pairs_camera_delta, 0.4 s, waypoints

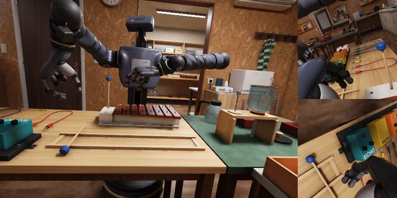R -254 -23 464, 22 74 64, -88 43 -19, 36, tips 15 21 125, 23 72 125, 6 72 126, -10 40 66, -22 39 59. L -72 -62 682, -55 76 35, 81 40 42, 37, tips 15 -21 124, 24 -73 126, 6 -73 126, -10 -40 66, -22 -39 59. Camera 287, 7 -98 -21

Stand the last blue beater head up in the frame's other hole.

R: position x=-5 y=+77 z=-25 rotation rx=-24.3 ry=+7.3 rz=+20.6 grip=+1 thumb thumb_x=+0 thumb_y=+0 thumb_z=+0 ring ring_x=+0 ring_y=+0 ring_z=+0 little little_x=+0 little_y=+0 little_z=+0 | L: position x=+0 y=+0 z=+1 grip=+1 thumb thumb_x=+0 thumb_y=+0 thumb_z=+0 middle middle_x=+0 middle_y=+0 middle_z=+0 ring ring_x=+0 ring_y=+0 ring_z=+0 little little_x=+0 little_y=+0 little_z=+0
